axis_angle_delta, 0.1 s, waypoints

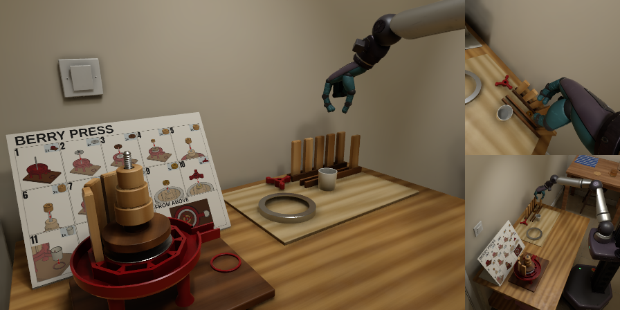R 596 -393 247, 1 1 -100, 100 -6 1, 27, tips 15 26 124, 24 67 125, 6 67 125, -10 40 66, -21 39 59. Base. Camera 187 526 402, 64 -71 -29, -75 -66 -3

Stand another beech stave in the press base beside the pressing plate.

position: -0.6 -10.3 -3.9; rotation: -0.07 0.02 -1.00 7.0; gripper: 2.7; thumb: 0.0 0.0 0.0; index: 0.0 0.0 0.0; middle: 0.0 0.0 0.0; ring: 0.0 0.0 0.0; little: 0.0 0.0 0.0
base: 0.0 0.0 0.0
